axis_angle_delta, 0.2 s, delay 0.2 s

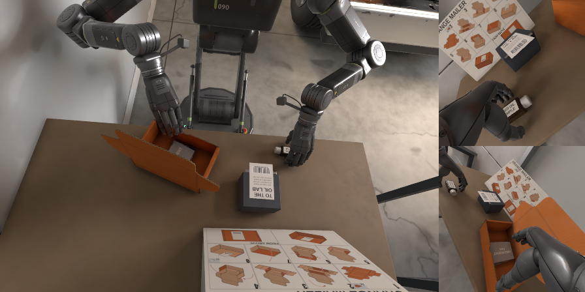R 437 -174 954, 9 4 -99, 88 47 10, 96, tips 15 -9 124, 21 102 125, 4 103 125, -12 103 122, -27 101 104. L 464 232 817, 0 0 -100, -99 12 0, 66, tips 15 -6 124, 21 -87 126, 4 -87 125, -12 -88 122, -27 -90 109. Base. Camera 808 -83 1570, -42 8 -90, -3 99 10

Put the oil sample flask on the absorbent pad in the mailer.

right position: 0.0 0.0 0.0; thumb: 0.0 -0.1 0.0; index: 0.0 0.0 0.0; middle: 0.0 0.1 0.0; ring: 0.0 0.0 0.0; little: 0.0 0.0 -0.1
left position: 0.0 0.0 0.0; gripper: 3.7; thumb: 0.0 -1.6 0.1; index: 0.0 1.5 0.0; middle: 0.0 1.7 0.0; ring: 0.0 1.7 0.0; little: -0.1 1.9 0.0
base: 0.0 0.0 0.0
